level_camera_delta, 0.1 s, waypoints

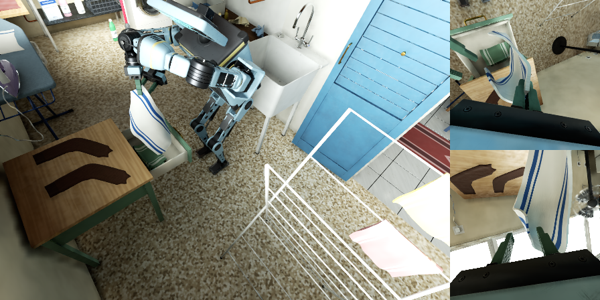R -338 780 913, -39 28 -88, 92 2 -40, 48. L -315 690 795, 5 94 -33, 16 -34 -93, 3. Base. Camera 1806, 8 81 59, 100 -10 0

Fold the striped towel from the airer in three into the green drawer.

R509502501495513499497 L497500503500492500497 B500500500
